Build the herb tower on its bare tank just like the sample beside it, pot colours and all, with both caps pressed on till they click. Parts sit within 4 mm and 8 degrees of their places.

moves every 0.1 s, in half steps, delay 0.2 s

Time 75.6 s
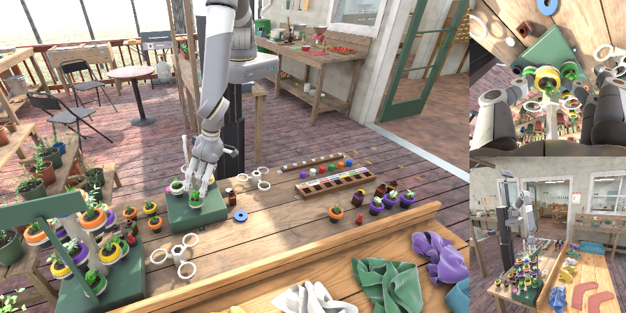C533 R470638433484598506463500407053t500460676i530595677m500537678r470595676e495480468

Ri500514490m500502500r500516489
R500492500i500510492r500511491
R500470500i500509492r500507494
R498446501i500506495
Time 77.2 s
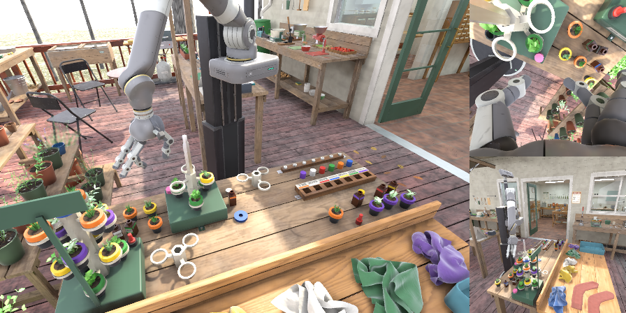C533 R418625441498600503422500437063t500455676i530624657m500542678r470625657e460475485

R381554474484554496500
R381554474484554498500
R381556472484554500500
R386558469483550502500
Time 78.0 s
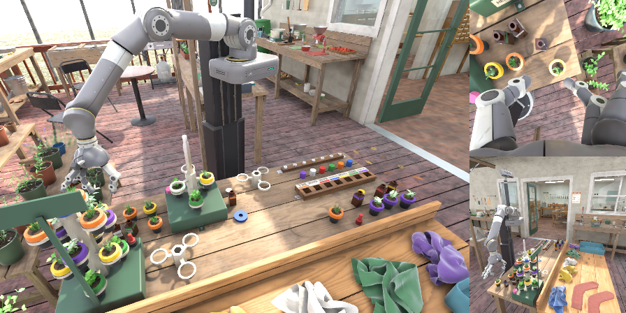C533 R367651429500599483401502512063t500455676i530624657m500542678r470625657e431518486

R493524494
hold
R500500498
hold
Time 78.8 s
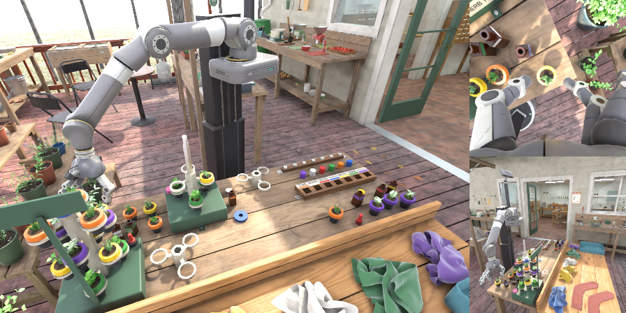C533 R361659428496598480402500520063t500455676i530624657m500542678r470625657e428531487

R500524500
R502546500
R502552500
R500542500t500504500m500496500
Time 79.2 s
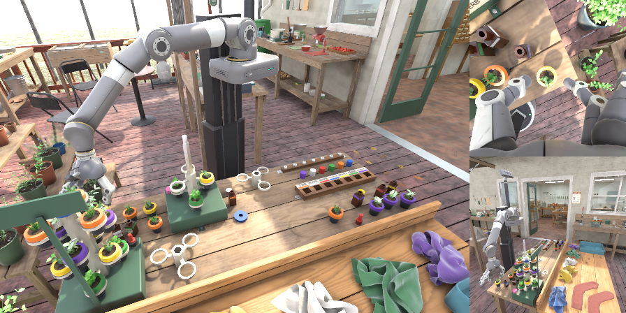C533 R361662428496598480402500520063t500455676i530624657m500542678r470625657e428533486

R502528500t500505500m500495500
R500514500
R498506500t500505500m500495500
Rt500505500m500495500
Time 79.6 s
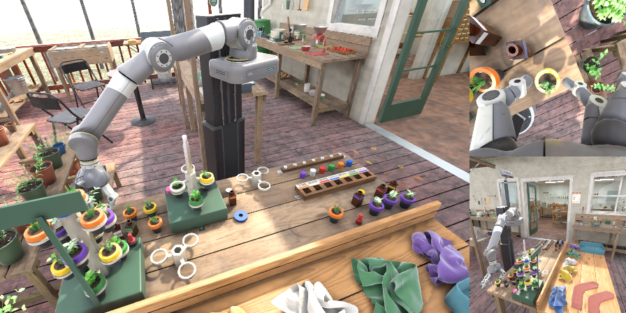C533 R362670427496598480402500520057t500458676i530624657m500539678r470625657e429543487

R500500500m500495500
Rt500505500m500495500
Rt500501500m500499500
Rt500503500i500498502m500494499r500498502
Rt500507498i500495505m500488497r500494505
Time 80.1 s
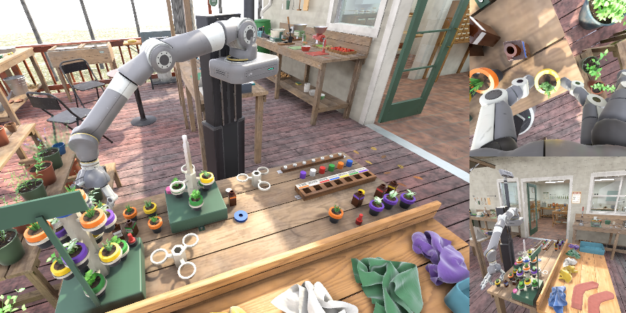C533 R361671427496598480402500520048t500463676i530624657m500534678r470625657e429544487

Rt500509498i500493506m500485496r500493506
R501500502i500492506r500493506
Rt500510498i500492506m500485496r500492506
Ri500492506r500492506
Ri500492505r500492506
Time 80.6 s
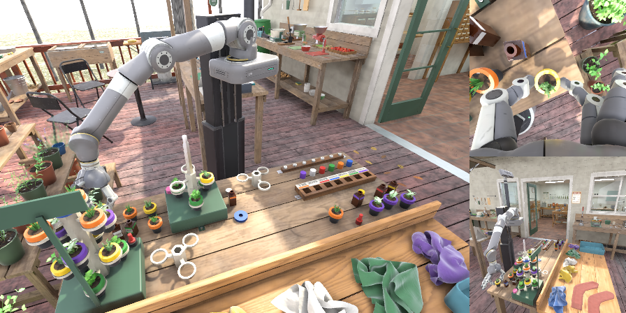C533 R361671428496598480402500520045t500464676i530618663m500532678r470619662e429544487

Ri500492505r500492505
Ri500492505r500493505
R500486500i500492505r500496503
R500464500i500492505r500496502
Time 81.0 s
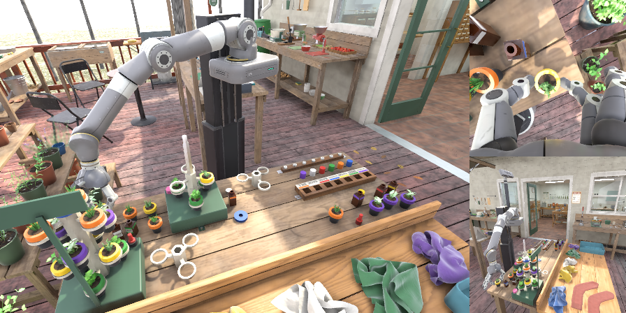C533 R361671428496598480402500520045t500464676i530608669m500532678r470610669e429544487

R508442502500502500500i500494503r500501499
R521430507
R538430514500502500500
R561442521500504500500i500497501e513390505
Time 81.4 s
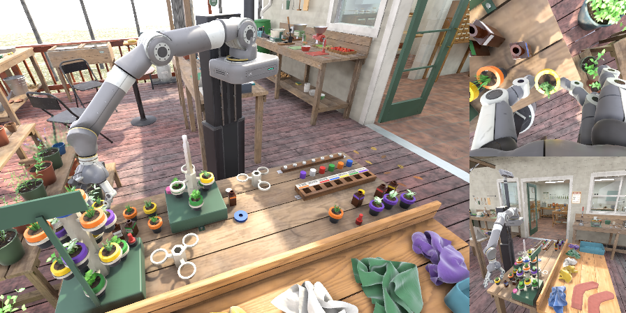C533 R362664428496598480402500520045t500464676i530599675m500532678r470602674e428535486

R576450527500506498500
R586454534500506498500
R600456538502506499500
R608456540502508499500
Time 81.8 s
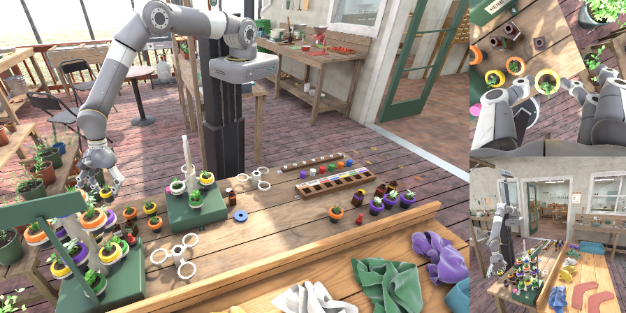C533 R374651432495598479403500524045t500464676i530596676m500532678r470602674e432510487

R611454541500508498500
R613454541500508498500
R613456543502510499500
R614456539503510497500
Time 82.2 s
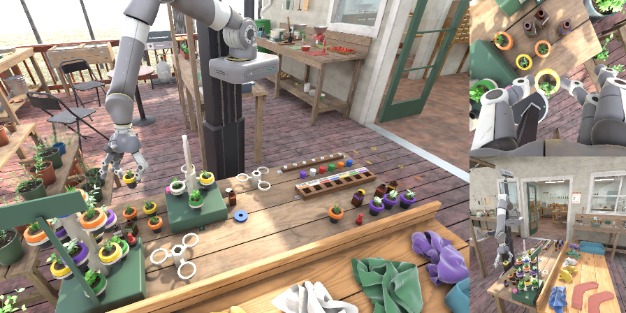C533 R397640441493598479404499529045t500464676i530595676m500532678r470602674e440488490

R617456536501508496500
R614456531500510498500
R612454522502514499500
R601462507502516499500
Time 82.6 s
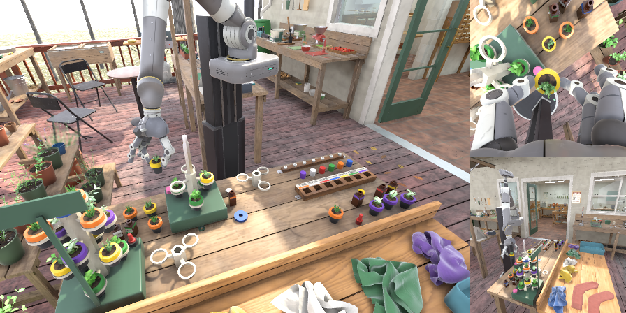C533 R423630450492598480407500536045t500464676i530595676m500532678r470602674e452471494

R582478494500514498500
R554504491500510498500
R529526493502506499500
R512526495
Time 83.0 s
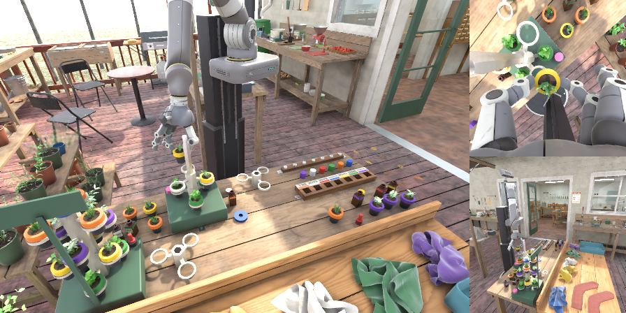C533 R445622453490598481411500546045t500464676i530595676m500532678r470602674e469461494

R503512497
hold
R500498500498500500500
hold
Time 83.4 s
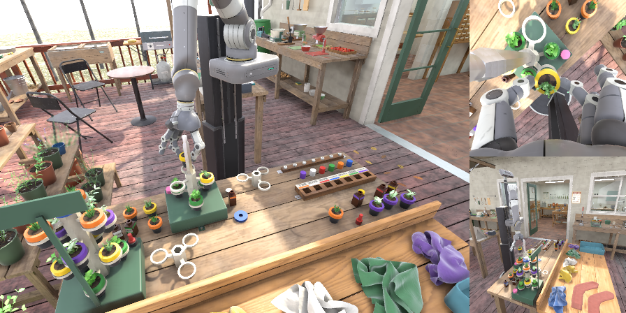C533 R448626452490598483413500548045t500464676i530595676m500532678r470602674e470464490

R500500500
hold
hold
R500516500
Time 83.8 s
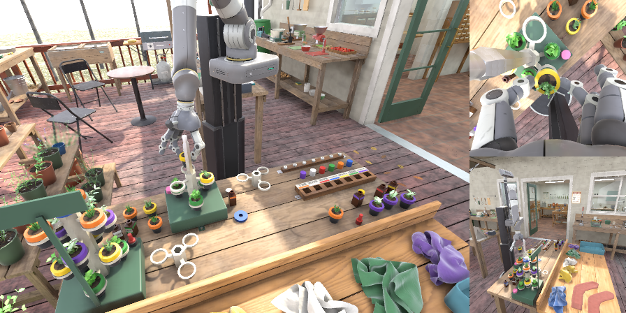C533 R449626452490598482413500548045t500464676i530595676m500532678r470602674e469464491

R500532500
R500538500
R500534500
R502532500
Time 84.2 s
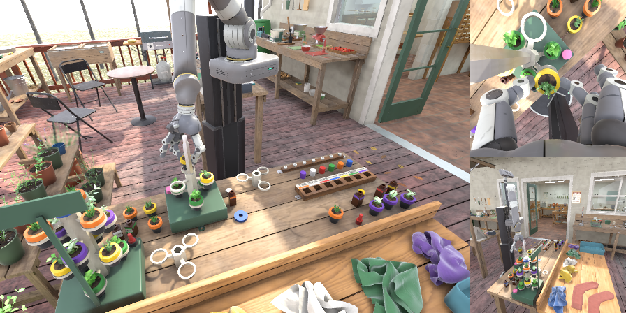C533 R448631452490598482412500548045t500464676i530595676m500532678r470602674e466467489

R500528500t500508498m500489497r500504497
R500516498t500503499m500496499r500502499
R500506500t500499500m500501500r500501500
Rt500498500m500502500
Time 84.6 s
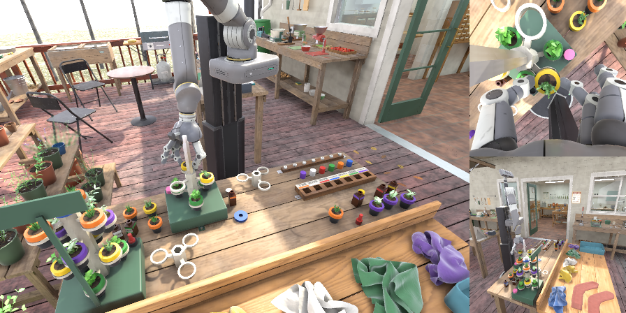C533 R449638452490598482412500548045t500464676i530595676m500532678r470602674e460473486

Rt500496500m500503500
Rt500495500m500504500r500499500
Rt500493500i500514492m500507500r500511493
Ri500517491r500514491
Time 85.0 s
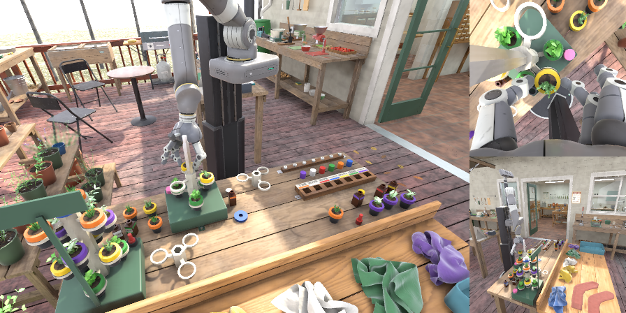C533 R449638452490598482413500548051t500461676i530595676m500535678r470602674e459474486

Ri500517490r500514491
Ri500515490m500502500r500508494
R500492500i500513490r500506495
R500470500i500510492r500508493
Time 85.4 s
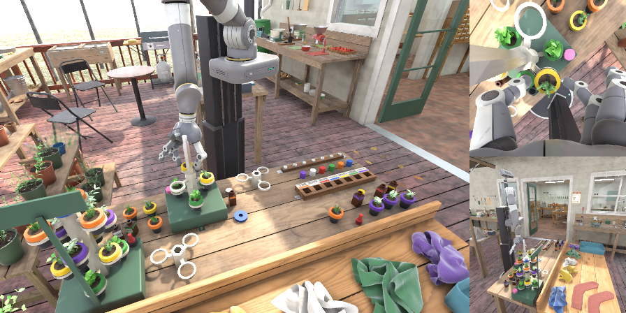C533 R449638452490598482413500548062t500456676i530612667m500541678r470615665e459474486

R500448502i500506495r500505495
R497434503
R484436506r500505496
R453452515502496499500r500503497
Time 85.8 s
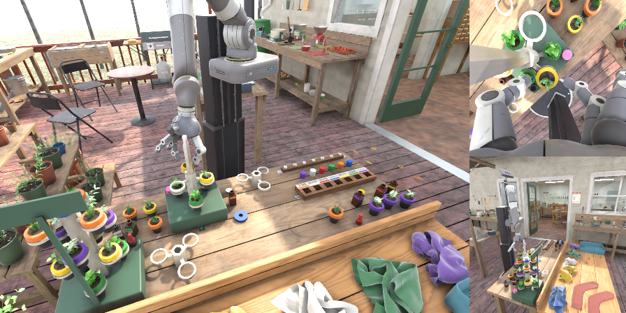C533 R448630452490598482412500548063t500455676i530624658m500542678r470619662e464468489

R426476516504494499500
R411506502507494498500r500505496
R412536480510496494500r500508493
R426560450514498493500
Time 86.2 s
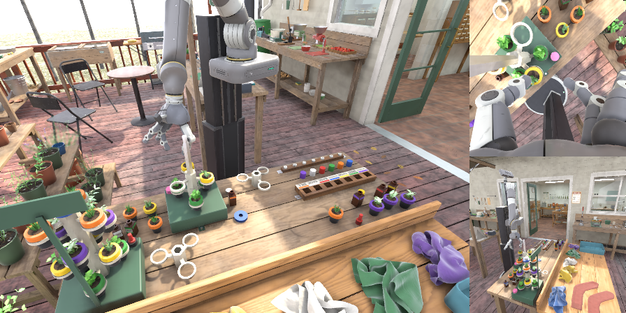C533 R436621455491598483411500546063t500455676i530625657m500542678r470618663e468461495

R440572433518500492500r500504496e492600409
R452570430519500490500e497608415
R454564437519500490500e501612424
R461560443518500492500e495612437
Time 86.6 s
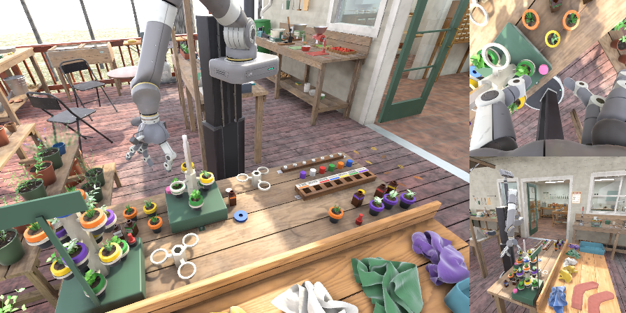C533 R421635444498600495411501545063t500455676i530625657m500542678r470625657e463478480

R466560448518500492500e489610454
R467558452517500492500e484614467
R474556465512500495500e483602479
R487556478507500498500e486578490
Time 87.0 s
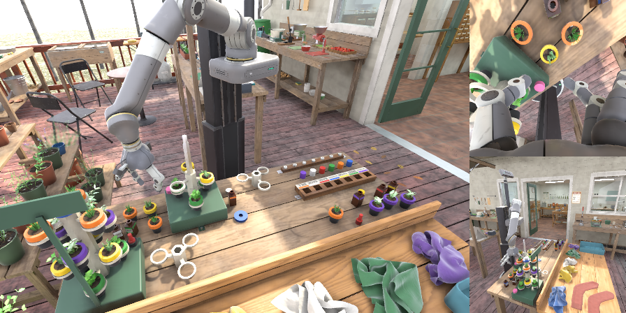C533 R413649432506599511411500545063t500455676i530625657m500542678r470625657e462503466

R496540491
R499516498
hold
R500498500
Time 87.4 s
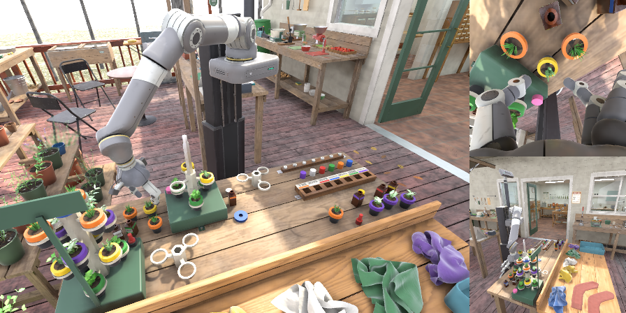C533 R410659428508598516411500545063t500455676i530625657m500542678r470625657e459522463

hold
hold
hold
R500522500
R500546500
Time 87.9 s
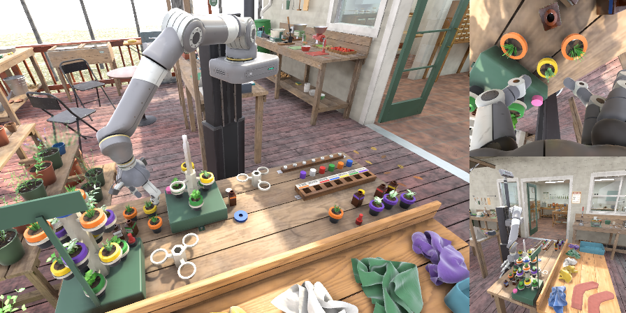C533 R410659428508599515411500545063t500455676i530625657m500542678r470625657e459522463

R500552500
R500544498t500504500m500496500
R502528500t500505500m500495500
R502514500
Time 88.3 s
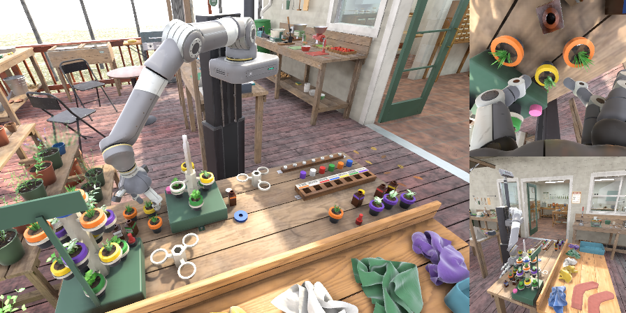C533 R410668428508598516411500545063t500455676i530625657m500542678r470625656e458529462

R500506500t500505500m500495500
R500504500t500505500m500495500
R500502500t500505500m500495500
Rt500505500m500495500
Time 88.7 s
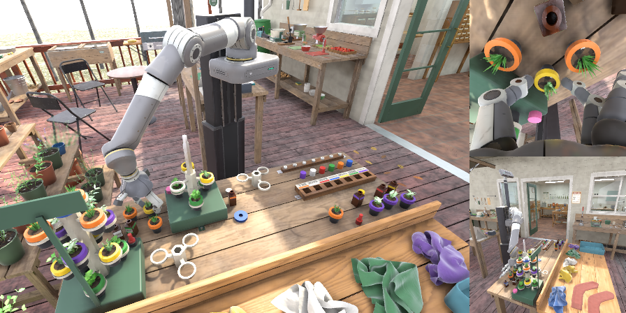C533 R410671428508599515411500545053t500460676i530625657m500536678r470625656e457533463

Rt500501500m500500501
Rt500503500i500498501m500494499r500498502
R500496500t500506499i500495505m500488497r500494506
R500476500t500509498i500493506m500484496r500493506
R502452500i500492506m500486496r500492506
R507430498t500511497i500492506m500485496r500492506
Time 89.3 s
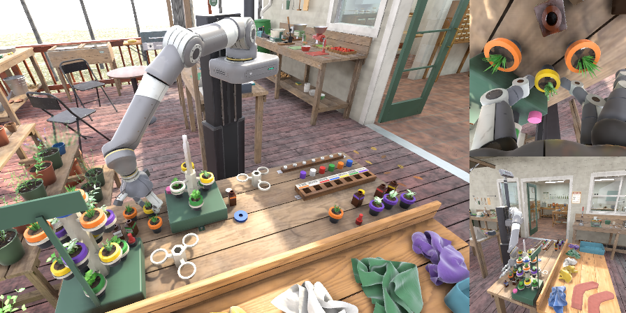C533 R410671428508599515411500545046t500463676i530622659m500533678r470623658e457533463

R516420494i500492506r500492506
R535412482i500492505r500492505
R553406470502502499500i500492505r500492505
R561396464502506499500i500492505r500492505
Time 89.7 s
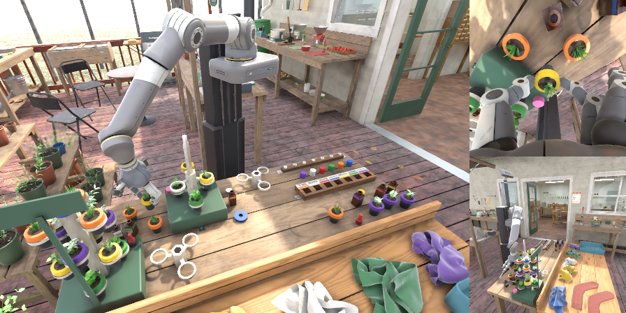C533 R412657427507599515411500545045t500464676i530613666m500532678r470613666e460520462

R564392469502508500500i500492505r500492505
R571398487i500492505r500492505
R579412506502502499500
R574442517
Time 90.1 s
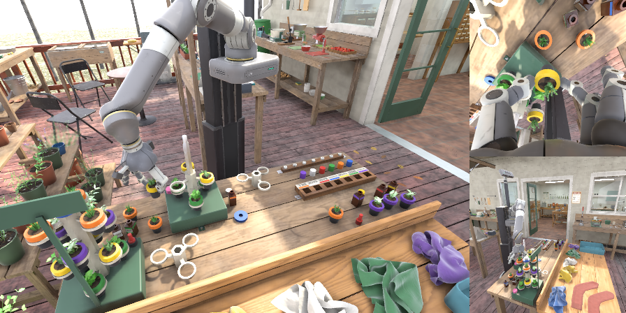C533 R424635420508599515412500548045t500464676i530604672m500532678r470604672e472501462

R561476520
R540512514i500500499
R519532507
R507526504e490512498
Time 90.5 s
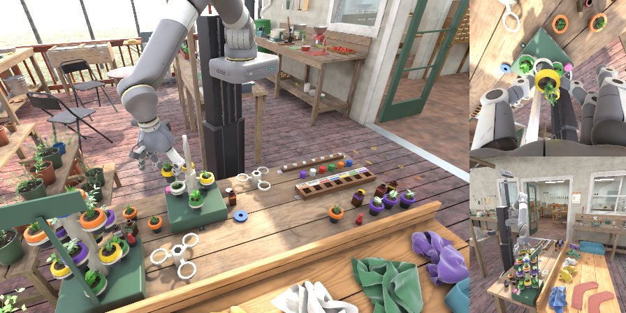C533 R440622423508599515413500549045t500464676i530598676m500532678r470598675e484486466

Ri500497501e491502502
hold
hold
hold
